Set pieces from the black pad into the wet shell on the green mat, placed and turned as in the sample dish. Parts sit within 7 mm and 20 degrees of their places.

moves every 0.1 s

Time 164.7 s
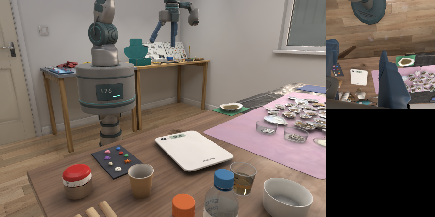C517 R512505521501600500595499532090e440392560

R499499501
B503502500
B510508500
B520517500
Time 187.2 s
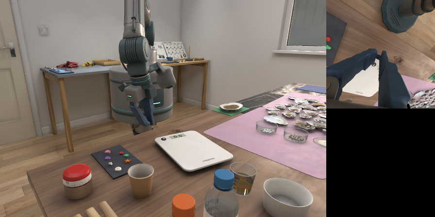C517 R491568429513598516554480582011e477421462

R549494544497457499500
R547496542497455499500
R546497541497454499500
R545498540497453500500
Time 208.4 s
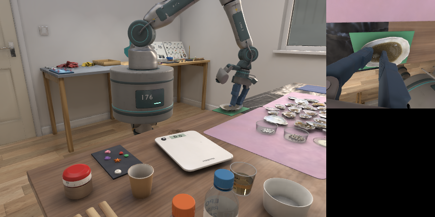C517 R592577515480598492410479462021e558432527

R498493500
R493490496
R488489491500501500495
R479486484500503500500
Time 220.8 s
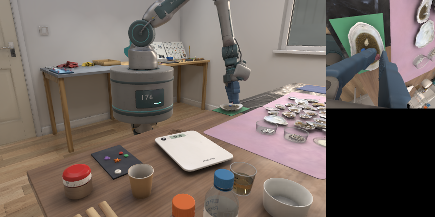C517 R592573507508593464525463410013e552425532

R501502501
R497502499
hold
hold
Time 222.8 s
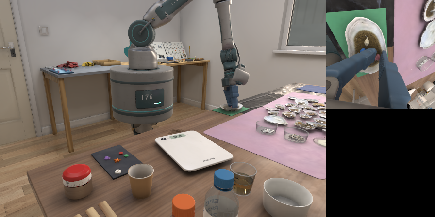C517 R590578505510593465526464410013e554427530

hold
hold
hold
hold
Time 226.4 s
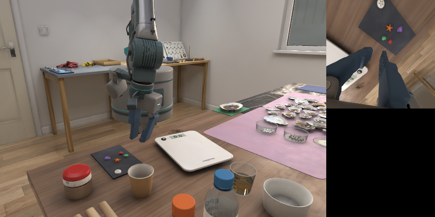C517 R477570400484598511417481552022e483431455

R462515465500510501500
R470515472499506501500
R480513480
R487510487
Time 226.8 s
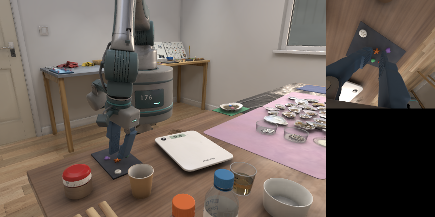C517 R465576389485598512421481558022e475443447

R495507495
R499504500
R501502502500500500500
hold
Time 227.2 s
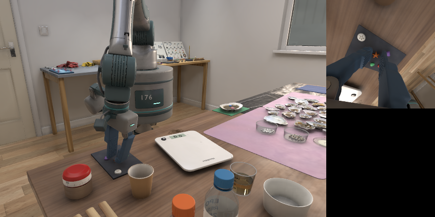C517 R464578389485598512421481558022e474445446

R501500502
hold
hold
hold
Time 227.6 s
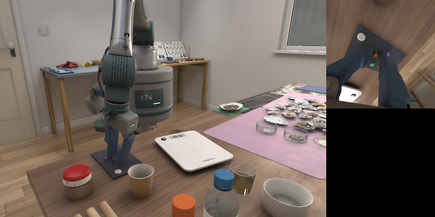C517 R464578389485598512421481558022e474445446

hold
hold
R501498502
R502498502
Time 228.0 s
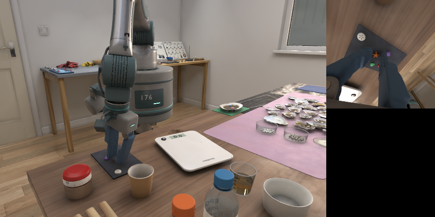C517 R464578389485598512421481558022e474445446

hold
hold
hold
R503502506500503500500
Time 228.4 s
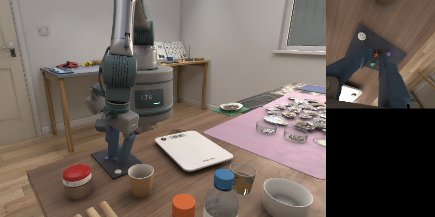C517 R464578389485598512421481558022e474445446

R505506509500505500500
R505507508500505500500
R503505504
R502502501
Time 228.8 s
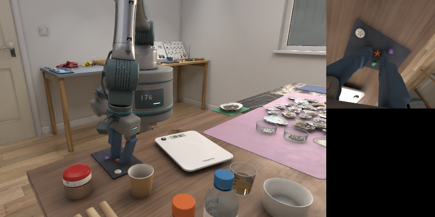C517 R466581391486598513424481563022e475446446

R502500500500499501500
R502500500503499505500
R501500501507500509500
R500501501506500508500
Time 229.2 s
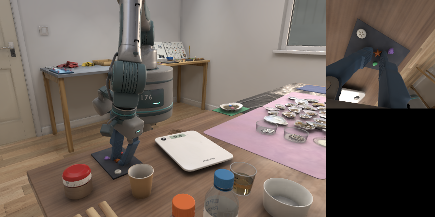C517 R466581391480597517426474561021e477449444

hold
hold
R499503502501500500497
R499504502501500500494
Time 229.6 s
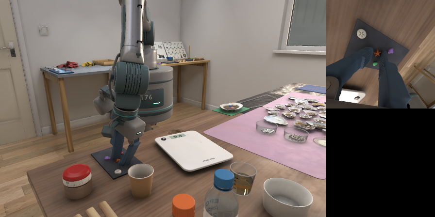C517 R466581391477596519426471561021e478450444

hold
hold
R499502502500500501500
R499502502500500501497
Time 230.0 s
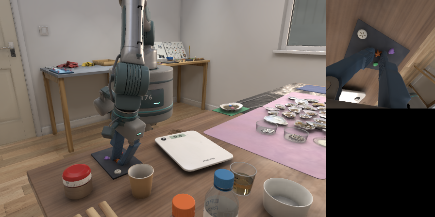C517 R466581391477595519426470561016e478451444

hold
R499498503
R499493503
R499487502
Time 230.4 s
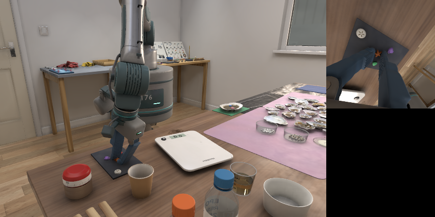C517 R466581391477595519426470561016e478450444

R500481500
R501483501
R501490501
hold
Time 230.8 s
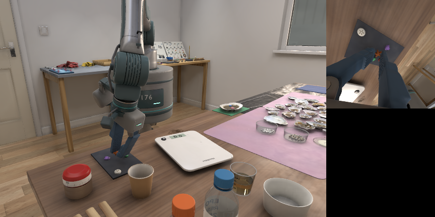C517 R466575391477595519426470561016e478446446

hold
hold
R505494506
R511490513
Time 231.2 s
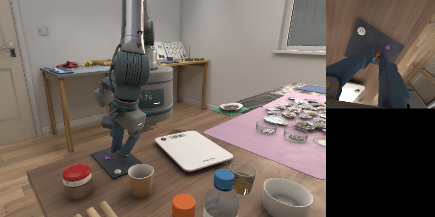C517 R467574392477595519426470561016e479446446

R520486522500499500500
R528485529500498500500
R537485539499496499500
R544486546499494499500
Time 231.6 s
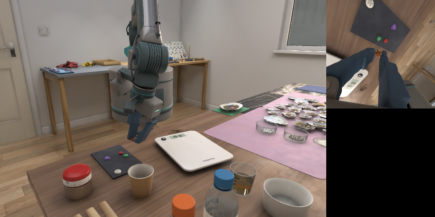C517 R479569405477596517424471558016e485436452

R548488552499492499500
R550491553499489499500
R550494553500487499500
R550497553500486498500
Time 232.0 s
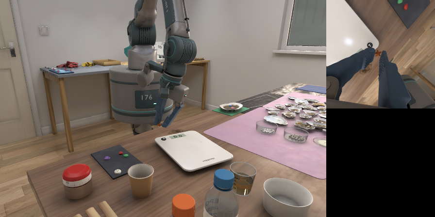C517 R497566423475596512417472548016e498424463

R550498553500486498500
R550498553500486497500
R551499553500485497500
R550499553500485497500
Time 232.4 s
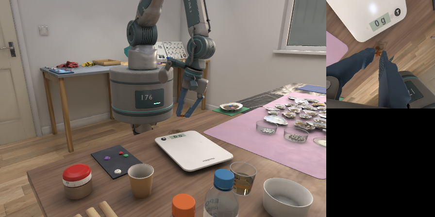C517 R520566446476597505407475528016e512418475

R550499553500485498500
R550499553500486498500
R550500553501486497500
R550499553501486497500
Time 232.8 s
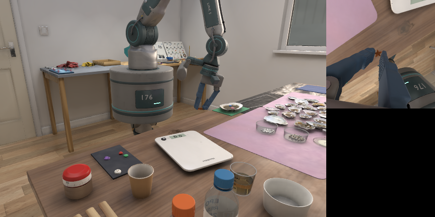C517 R540566467477597500403477509016e525416490

R550499552502486497500
R550500552502486497500
R550502552502486498500
R551503552501488498500
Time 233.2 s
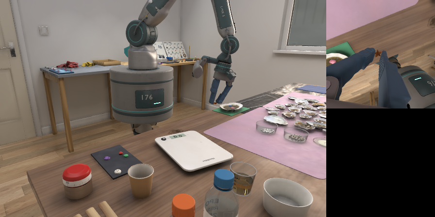C517 R560567488479598497403479490016e537417505

R550505552501490498500
R547507549502493498500
R541508543502495498500
R534509535
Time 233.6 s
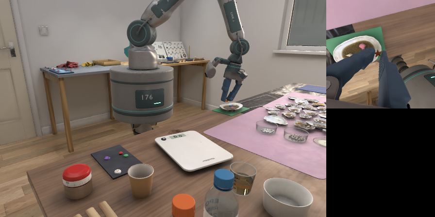C517 R578570506481598495404480481016e547421518

R525508526501499499500
R516507517
R508505509
R501504504
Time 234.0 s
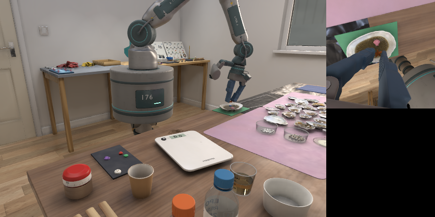C517 R584573513481598496404480480016e552425523

R499502502
R498501502
hold
hold
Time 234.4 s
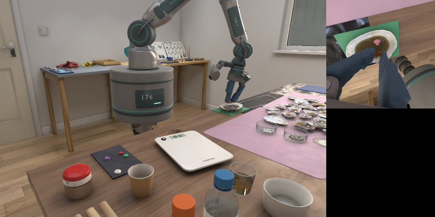C517 R584573513481598496404481480016e552426523

hold
hold
hold
R498499500
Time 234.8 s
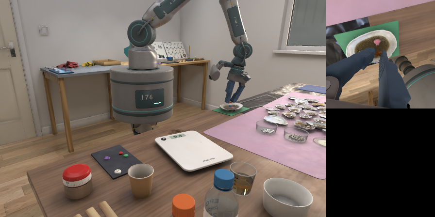C517 R584573513481598496404481480016e552426523

hold
R498499500
hold
hold
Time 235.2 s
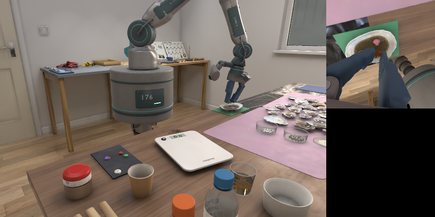C517 R583573513481598496404481480016e552426523

R497502500
R495505500500499500500
R494508501
R495508503
